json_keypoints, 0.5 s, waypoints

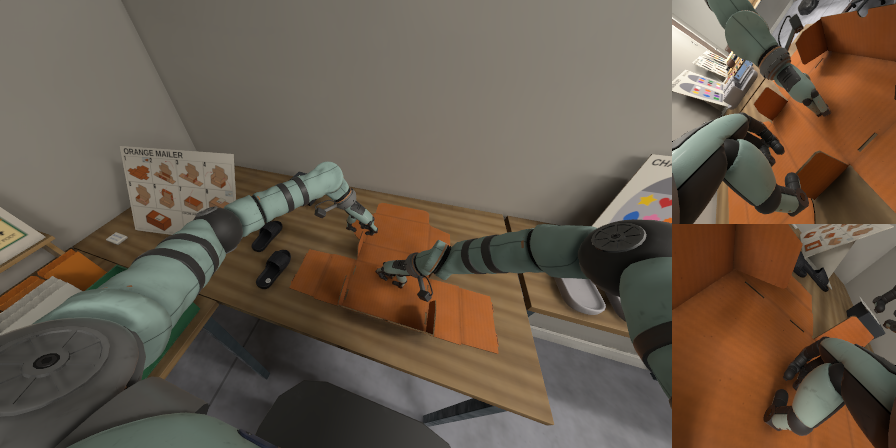R 484 7 816, 0 -1 -100, 25 97 -1, 6, tips 14 26 86, 15 53 87, 5 36 61. L 561 122 918, 7 0 -100, 0 100 0, 16, tips 14 -19 90, 14 -58 91, 5 -37 62. Base. Camera 108 29 1426, 65 25 -71, 33 -94 -2
{"right": {"points": [484.1, 7.8, 936.0, 480.8, -5.8, 816.1, 487.3, 19.1, 815.9], "thumb": [13.6, 26.3, 86.5], "index": [15.4, 52.9, 86.7], "middle": [5.2, 36.4, 61.0]}, "left": {"points": [552.2, 121.9, 1037.2, 560.6, 139.8, 917.5, 560.7, 104.0, 917.5], "thumb": [13.7, -18.9, 89.8], "index": [14.2, -58.0, 90.9], "middle": [5.1, -36.6, 61.6]}, "base": [0.0, 0.0, 0.000]}

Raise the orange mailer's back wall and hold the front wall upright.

{"right": {"points": [482.8, 6.1, 923.7, 477.5, -13.1, 804.0, 486.3, 21.5, 803.4], "thumb": [13.7, 19.9, 90.4], "index": [13.5, 58.3, 91.1], "middle": [5.1, 36.6, 60.6]}, "left": {"points": [558.4, 119.6, 994.8, 568.7, 139.3, 875.2, 568.8, 100.1, 875.2], "thumb": [13.7, -17.0, 90.9], "index": [13.3, -61.2, 91.6], "middle": [5.1, -36.5, 62.4]}, "base": [0.0, -0.1, 0.000]}
